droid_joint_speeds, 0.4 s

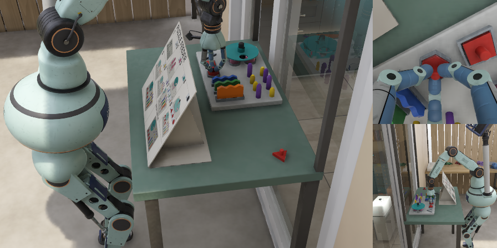R joints -19 38 101 -9 35 -6, 467 156 53, 1 -5 -100, 85 53 -2, 8, tips 0 -12 146, 11 6 146, -10 6 146. Torso joints 284. Base. Camera 219 -1295 978, 7 77 -63, 99 -12 -3

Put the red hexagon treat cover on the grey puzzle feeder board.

[0.05, 0.00, 0.04, 0.15, -0.08, -0.17, 1.00, 0.000, -0.015, 0.009, 0.023, 0.014, 0.014, -0.022, 0.014, 0.014, 0.000, 0.000, 0.000, 0.000]
